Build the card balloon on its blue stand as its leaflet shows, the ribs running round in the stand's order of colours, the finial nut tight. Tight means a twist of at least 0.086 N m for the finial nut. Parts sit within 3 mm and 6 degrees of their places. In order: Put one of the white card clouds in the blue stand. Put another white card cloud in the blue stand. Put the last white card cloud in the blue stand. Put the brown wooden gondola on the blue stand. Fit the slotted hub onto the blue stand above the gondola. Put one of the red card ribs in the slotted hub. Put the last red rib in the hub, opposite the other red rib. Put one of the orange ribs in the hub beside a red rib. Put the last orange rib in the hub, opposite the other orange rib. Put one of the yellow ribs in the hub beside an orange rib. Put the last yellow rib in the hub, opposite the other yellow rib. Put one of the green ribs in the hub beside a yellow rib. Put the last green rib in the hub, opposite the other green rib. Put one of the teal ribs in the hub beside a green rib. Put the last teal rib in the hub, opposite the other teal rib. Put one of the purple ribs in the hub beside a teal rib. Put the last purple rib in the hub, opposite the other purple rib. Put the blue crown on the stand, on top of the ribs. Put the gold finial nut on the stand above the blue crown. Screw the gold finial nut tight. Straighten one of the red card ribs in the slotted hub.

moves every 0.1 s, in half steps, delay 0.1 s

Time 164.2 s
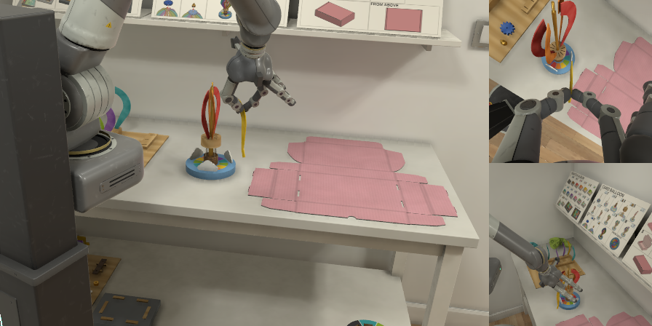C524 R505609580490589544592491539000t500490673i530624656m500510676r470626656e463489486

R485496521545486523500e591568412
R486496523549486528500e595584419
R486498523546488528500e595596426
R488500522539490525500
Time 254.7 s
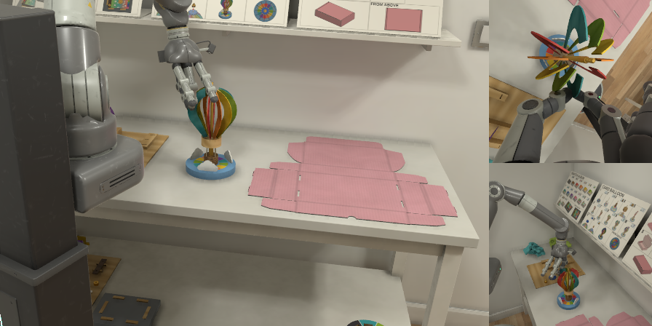C524 R468616603518597482539476411000t500492674i530624656m500513677r470626656e415496542

hold
R486492492
R470484486m500498500
R460476485500494500500m500498499
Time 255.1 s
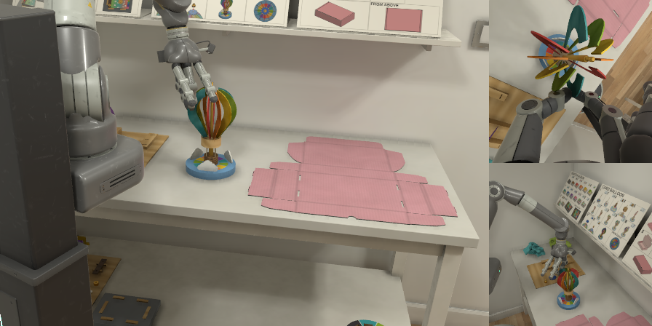C524 R467615603518597482539476411000t500491674i530624656m500514677r470626656e415496541

R460476490500486500500t500498500m500498500
R459484502501474497500t500496501r500499501
R456492513501460497500t500495501m500500501
R450498522501446497500t500495502
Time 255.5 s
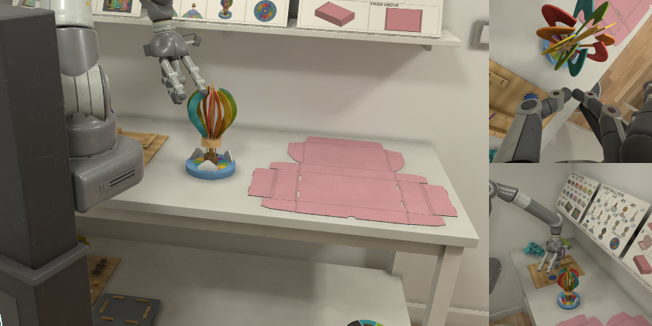C524 R458611601521597485548476416000t500490674i530624656m500512677r470626656e413492533

R446500527502436496500m500501501
R446502527502432496500
R446502527503434498500
R449506528504434500500t500499500
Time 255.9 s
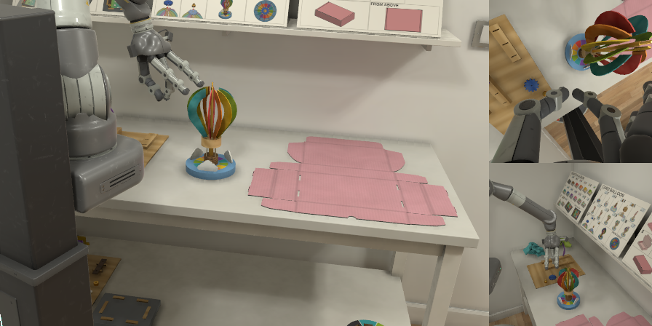C524 R447611607528596498581475446005t500485676i530624656m500513678r470625657e411489528

R453508530506432501500
R454512529505432504500
R457514529503434505500
R460516530503434505500
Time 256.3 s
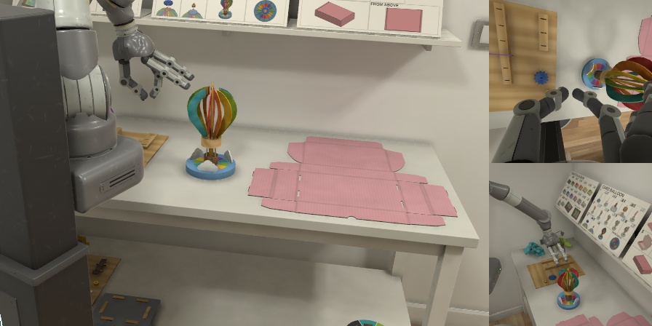C524 R436613614524596515597477493006t500484676i530624656m500513678r470625657e413488524

R463518531504432507500
R464520530503432508500
R465520531501434509500
R466520533501434509500
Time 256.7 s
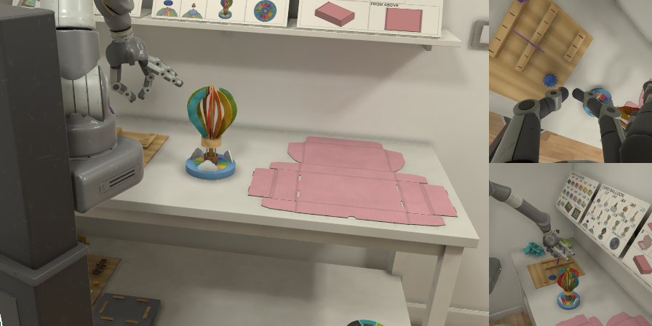C524 R426617621510596525588480543006t500484676i530624656m500513678r470625657e417488526

R468522532499434510500
R467522530499436510500
R466522533498436508500
R469520529497444507500
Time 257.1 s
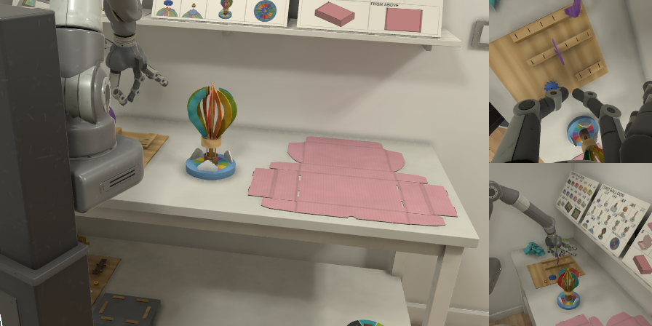C524 R418621628492597525557484581006t500484676i530624656m500513678r470625657e424491534

R473520524497454507500
R480518517499466506500
R484518512499476506500
R486516509499486503500
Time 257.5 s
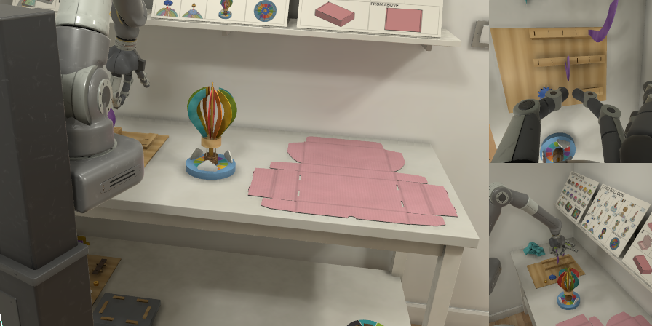C524 R412626633481597517524487596006t500484676i530624656m500513678r470625657e430497544

R492514505500494500500
R494508502
hold
hold
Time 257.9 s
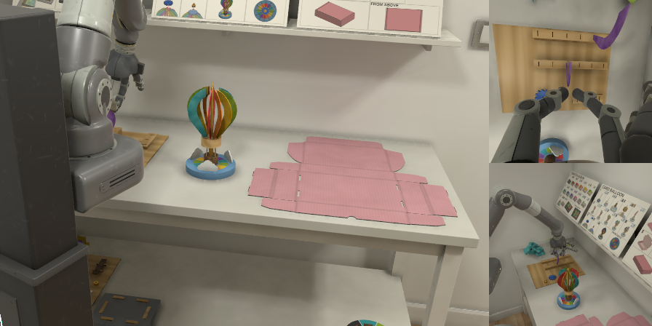C524 R409629634479597515517488598006t500484676i530624656m500513678r470625657e431499547

R493512497504500502500t500497500m500503500
R485526495506500501500
R485528495t500498500
R488522500m500501500
